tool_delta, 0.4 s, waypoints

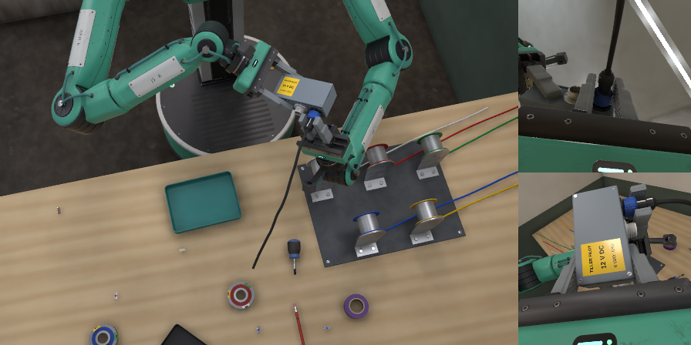R 93 1100 604, 85 36 -38, -42 5 -90, 60. L 126 1077 524, -41 -90 16, 80 -44 -41, 24. Base. Camera 1519, 2 93 36, 100 -2 0

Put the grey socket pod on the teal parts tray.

R501500500500501500490 L500499500500499500536 B500500500
